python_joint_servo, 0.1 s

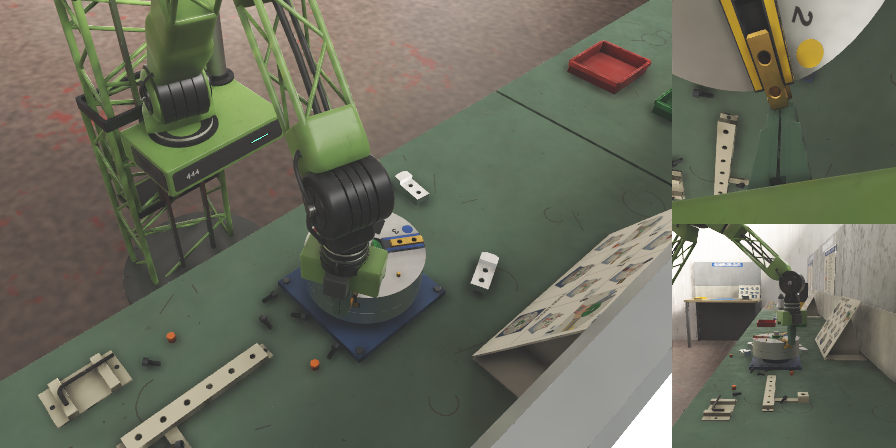R joints 15 31 101 0 48 -132, 805 -196 100, 0 0 -100, 88 47 0, 0. Torso joints 567. Base. Camera 1163 -585 838, -48 50 -72, 70 71 2
arm.servo_j([0.257, 0.544, 1.758, -0.001, 0.838, -2.312])
arm.gripper.move(0.000)
torso.move(0.567)
base.move(0.000, 0.000, 0.000)

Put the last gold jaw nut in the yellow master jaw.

arm.servo_j([0.250, 0.538, 1.770, -0.001, 0.832, -2.305])
